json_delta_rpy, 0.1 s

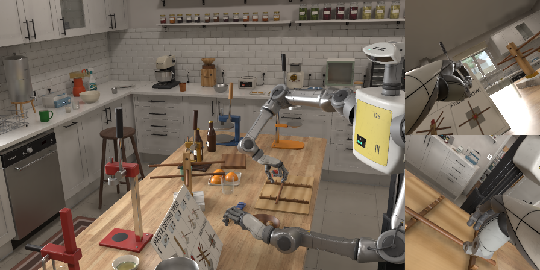R 332 -409 92, -19 11 -98, -83 51 22, 34, tips 15 26 134, 26 75 135, 7 76 135, -11 43 71. L 689 1 114, 53 -63 -57, -45 36 -81, 0, tips 27 -88 110, 25 -98 118, 5 -91 120, -14 -84 114. Base. Camera 1094 1339 942, -21 -93 -31, -97 23 -4

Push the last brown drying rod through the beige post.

{"right": {"position": {"x": -0.8, "y": 1.0, "z": -3.0}, "grip": 0.29, "thumb": {"thumb_x": 0.3, "thumb_y": 3.0, "thumb_z": 0.0}, "index": {"index_x": 0.5, "index_y": -3.1, "index_z": 0.0}, "middle": {"middle_x": 0.0, "middle_y": -3.3, "middle_z": -0.1}}}
